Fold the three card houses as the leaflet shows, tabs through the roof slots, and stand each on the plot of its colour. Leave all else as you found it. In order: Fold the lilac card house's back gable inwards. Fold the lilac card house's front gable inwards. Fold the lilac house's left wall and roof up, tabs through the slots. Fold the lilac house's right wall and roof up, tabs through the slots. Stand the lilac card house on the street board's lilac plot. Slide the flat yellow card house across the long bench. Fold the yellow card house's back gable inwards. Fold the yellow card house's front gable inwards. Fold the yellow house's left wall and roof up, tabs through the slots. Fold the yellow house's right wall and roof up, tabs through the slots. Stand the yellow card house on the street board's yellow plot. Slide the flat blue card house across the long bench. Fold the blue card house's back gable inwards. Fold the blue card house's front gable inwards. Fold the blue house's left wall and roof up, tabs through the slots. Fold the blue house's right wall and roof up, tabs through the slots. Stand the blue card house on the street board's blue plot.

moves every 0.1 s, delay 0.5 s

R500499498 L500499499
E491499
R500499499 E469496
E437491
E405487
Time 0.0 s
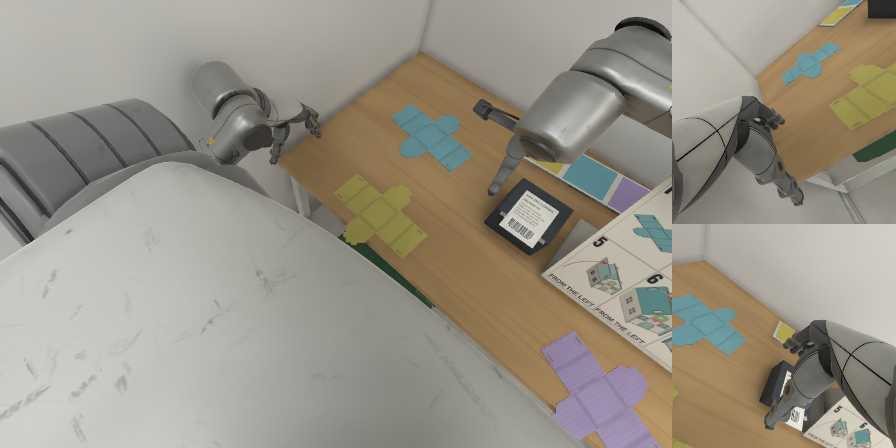C565 R581616333500600500571500570104t509490633i525612635m507613635r489613631e626554256 L479640364500600500429500430103t509510633i525388635m507387635r489387631e407625288 E545565

E378483
E362481
E358480
E368482
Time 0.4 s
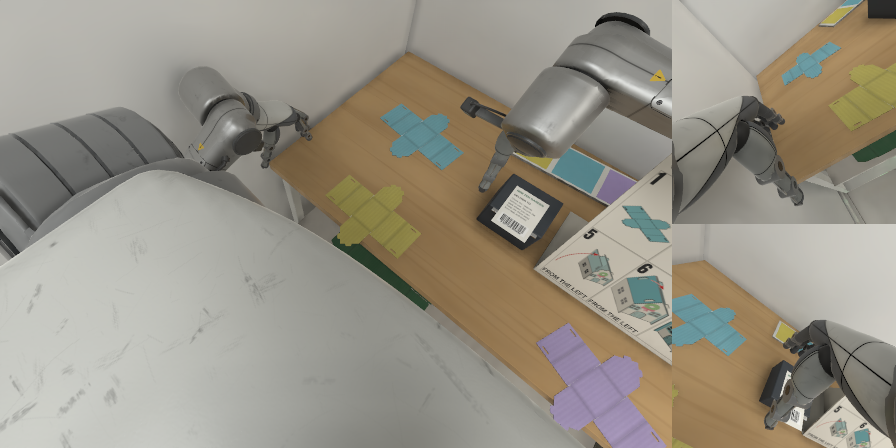C564 R570617341500600500563500578104t509490633i525612635m507613635r489613631e623554269 L464640360500600500437500422103t509510633i525388635m507387635r489387631e402625277 E539564

E390485
E422489
hold
hold
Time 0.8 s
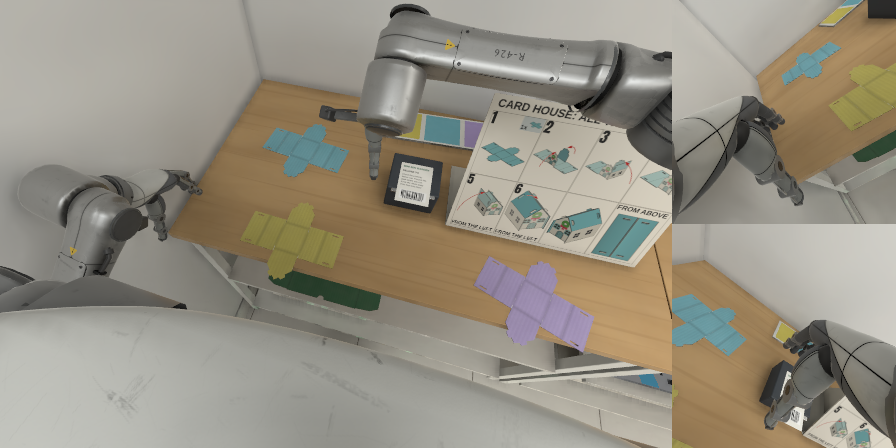C560 R502618359500600500512500599104t509490633i525612635m507613635r489613631e586556327 L403641320500600500488500401103t509510633i525388635m507387635r489387631e394627216 E507559

hold
hold
hold
hold
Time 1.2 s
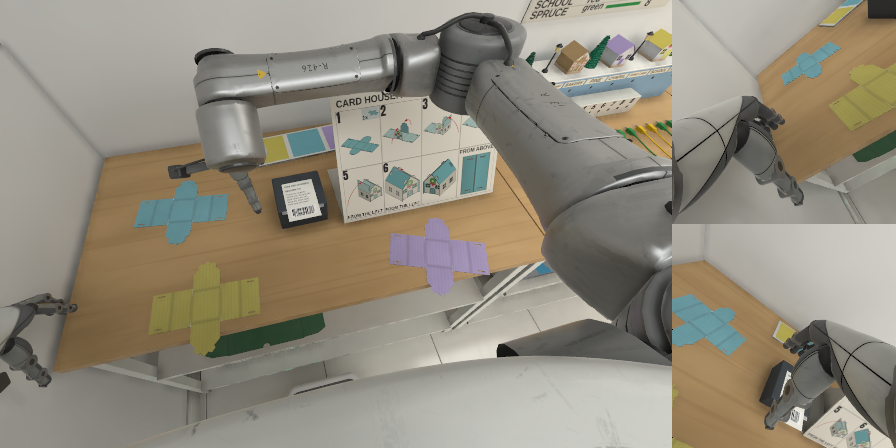C557 R453619349500600500473500596104t509490633i525612635m507613635r489613631e543557351 L377642274500600500527500404103t509510633i525388635m507387635r489387631e409628175 E484556

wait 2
Li498500500m499513500r500505501
Li495500500m498542489r499529498
Li493500500m499560463r499563474
Li494500500m501549448r501562447
Li496500500m502523458r505535447
Lm501505480r503509469
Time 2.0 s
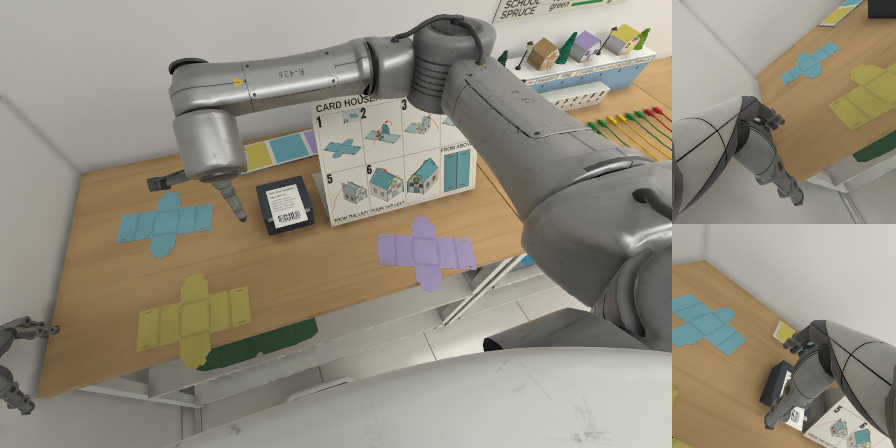C556 R450619348500600500470500596104t509490633i525612635m507613635r489613631e540557352 L376642271500600500529500404103t509510633i525388635m506388635r489387631e410628173 E483556

Lm501501494r499502491
Lr500500494
Lm500500499
Ri498500500m499486499r500495501 Lr500499497
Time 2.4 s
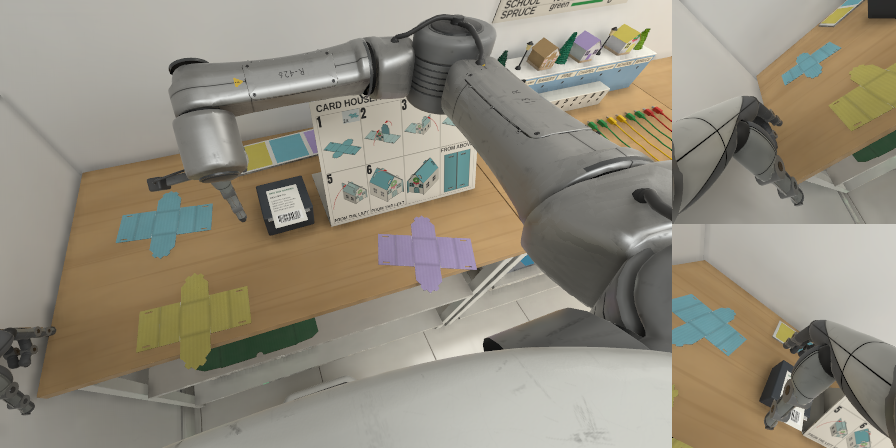C556 R450619348500600500470500596104t509490633i525612635m507613635r489613631e540557352 L376642271500600500529500404074t509510633i518388635m506451592r490455594e410628173 E483556

Ri495500500m498458489r499471498
Ri493500500m499440463r499437474
Ri494500499m501452449r501438447
Rm502477458r505465447
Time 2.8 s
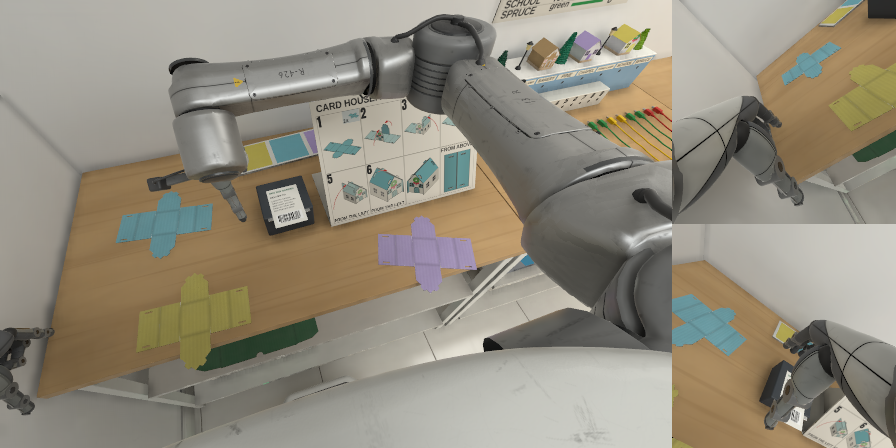C556 R450619348500600500470500596104t509490633i525612635m507613635r489613631e540557352 L376642271500600500529500404072t509510633i516390635m507453580r489457573e410628173 E483556

Rm501495480r503493468
Rm501499494r499499491
Rr500499495
Rm500500499 B499498499
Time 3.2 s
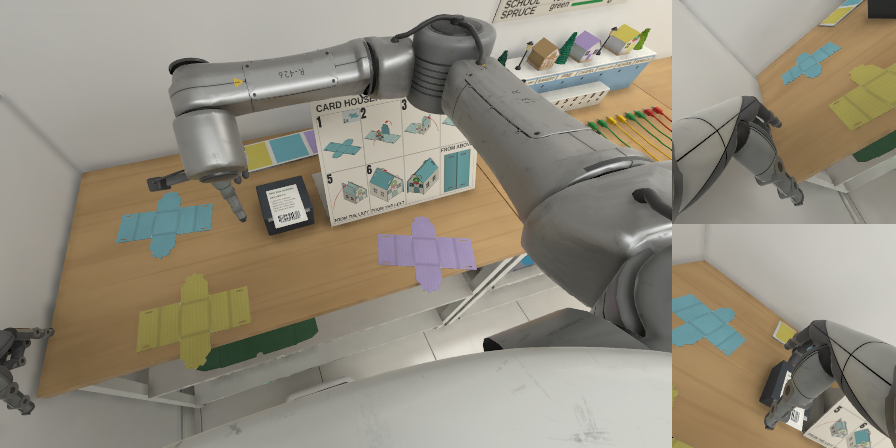C556 R451619348500600500470500596080t509490633i519612635m505559612r483563619e540557352 L376642271500600500529500404073t509510633i516390635m507453580r489457571e410628173 E483556

B495492494
B490483487
B484473479
B478464472
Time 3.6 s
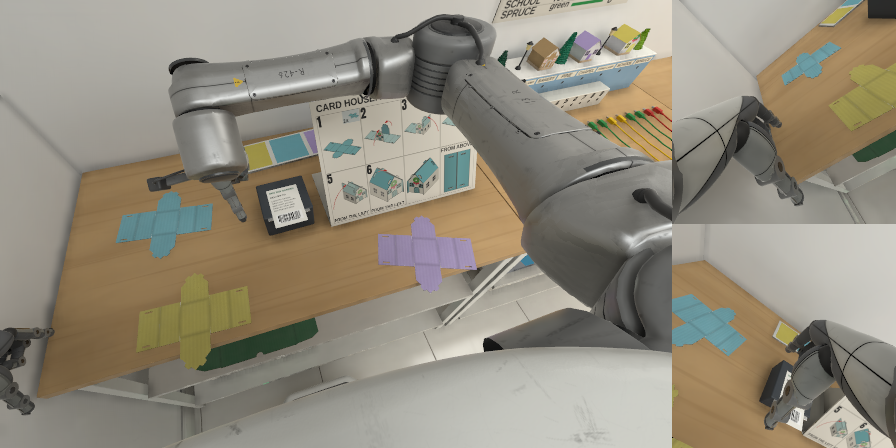C556 R450619348500600500470500596071t509490633i517608636m507547581r489544575e540557352 L376642271500600500529500404073t509510633i516390635m507453580r489457571e410628173 E483556

B473457466
B469452462
B466448459
B465446457
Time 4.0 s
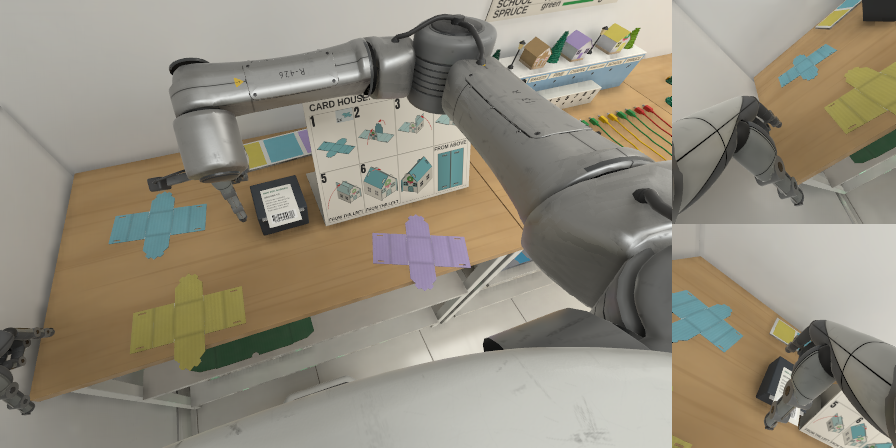C556 R452619348501600500470500596071t509490633i517608636m507547580r489543572e546556351 L377643271501600500529500404073t509510633i516390635m507453580r489457571e414628173 E483556

B465446457
B467447459
B470451462
B473457466
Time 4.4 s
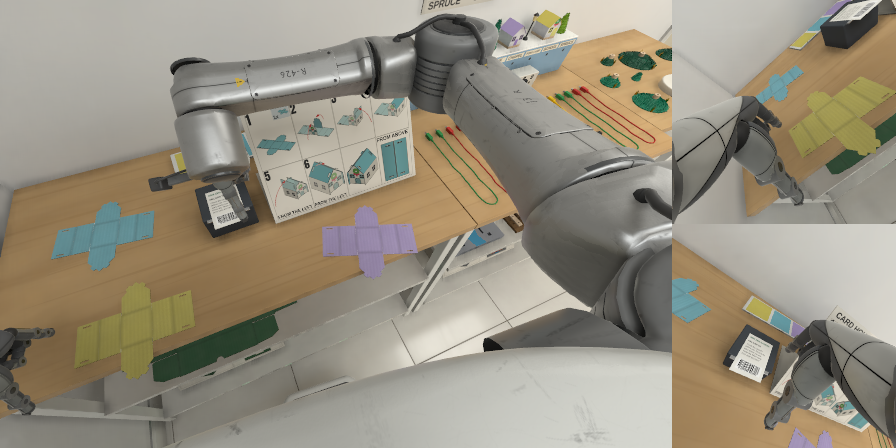C556 R451619348500600500470500596072t509490633i517608636m507547580r489543572e546557350 L376642271500600500529500404073t509510633i516390635m507453580r489457571e413628173 E483556

B478465472
B484474479
B490483487
hold
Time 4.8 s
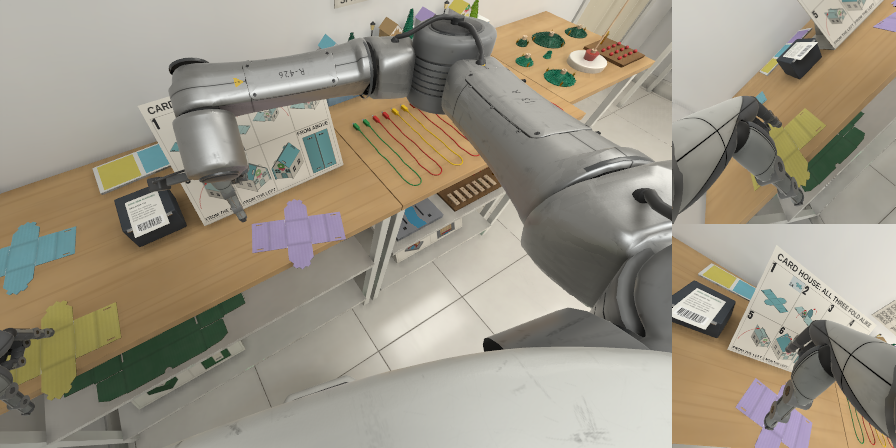C556 R450619348500600500470500596072t509490633i517608636m507547580r489543572e544557351 L375642271500600500529500404073t509510633i516390635m507453580r489457571e411628174 E483556

hold
hold
hold
hold
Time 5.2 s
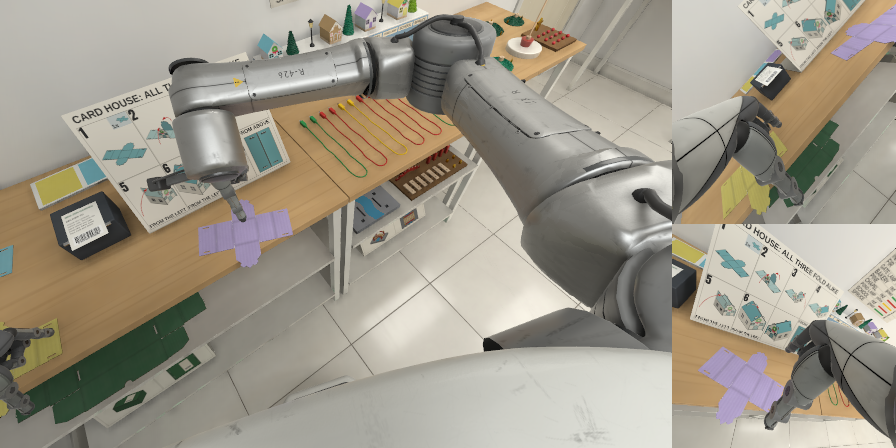C556 R450619348500600500470500596072t509490633i517608636m507547580r489543572e540557352 L375642272500600500530500404073t509510633i516390635m507453580r489457571e409628174 E483556

hold
hold
hold
hold
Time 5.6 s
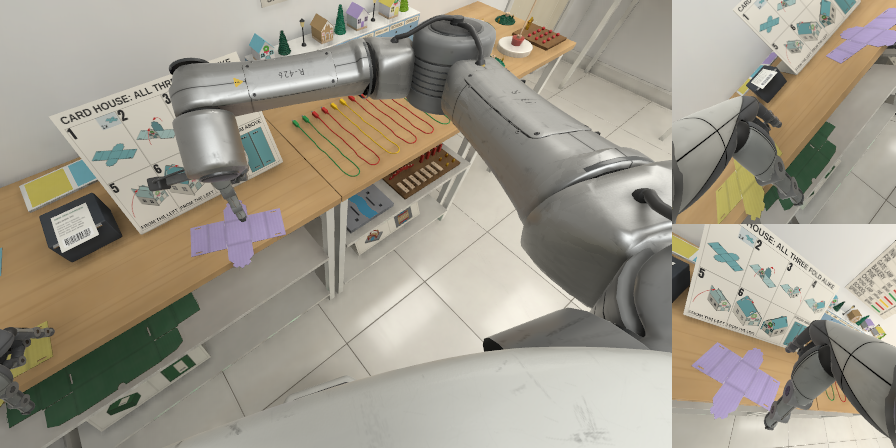C556 R450619348500600500470500596072t509490633i517608636m507547580r489543572e541557352 L376642272501600500529500404073t509510633i516390635m507453580r489457571e410628173 E483556

hold
hold
R502500498499500501500
R501502495497501502500
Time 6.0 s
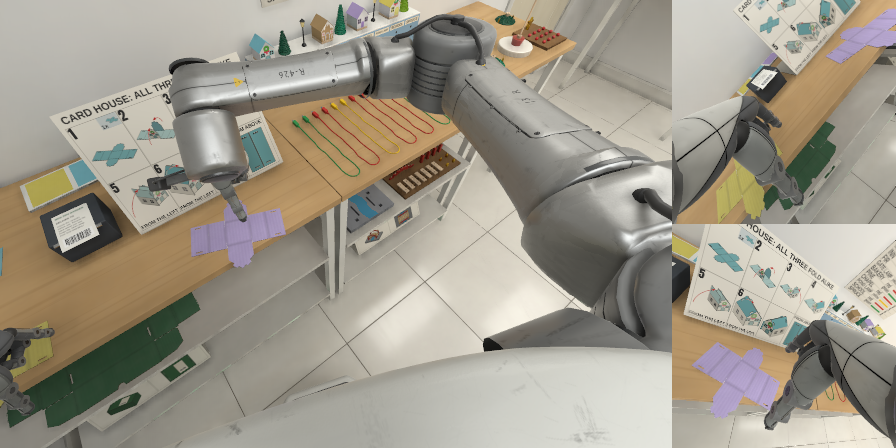C556 R450619348500600500470500596072t509490633i517608636m507547580r489543572e540557352 L376642271500600500529500404073t509510633i516390635m507453580r489457571e410628173 E483556

R501504490493502503500e502501500
R501505485489503504500e502499500
R501505480486504505500e506500501
R500506474482506507500e508502501
